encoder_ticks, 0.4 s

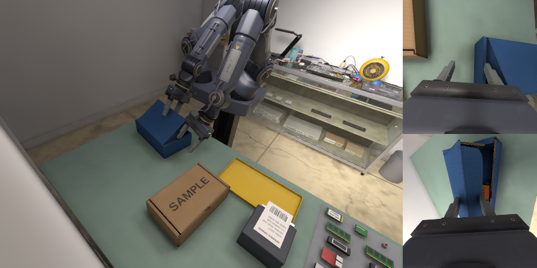R joints -79 68 -57 111 43 17 104, 464 6 942, 51 -9 -86, -84 15 -51, 47. L joints -15 44 -24 112 -92 -15 83, 520 149 897, 43 -30 -85, -22 -95 22, 70. Torso joints 567. Base. Camera 959 497 1405, -66 -42 -63, -60 80 10
1149,2819,1403,3312,2535,2243,3226,47,1875,2549,1774,3318,997,1872,2989,70,567,0,0,2048

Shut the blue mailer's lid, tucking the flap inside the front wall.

1188,2825,1440,3301,2541,2255,3217,46,1871,2557,1773,3317,997,1883,2986,70,566,0,0,2048
